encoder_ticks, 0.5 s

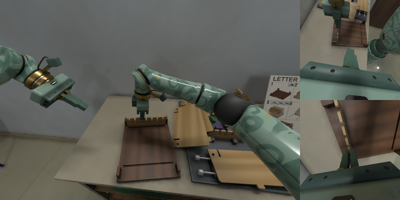R joints 96 3 -80 72 -136 114 -64, 551 39 877, -1 6 -100, -100 -7 1, 5. L joints 101 68 -75 103 159 -95 -32, 483 240 1005, -7 -70 -71, -100 9 0, 0. Torso joints 215. Base. Head 0 39. Camera 208 0 1259, 78 0 -63, 0 -100 0
3145,2082,1136,2866,502,3349,1324,5,3193,2824,1197,3217,3856,968,1688,0,215,0,0,2048,2049,2492

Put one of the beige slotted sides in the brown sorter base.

3147,2071,1122,2851,498,3352,1320,0,3193,2824,1197,3217,3856,968,1689,0,215,0,0,2048,2049,2492
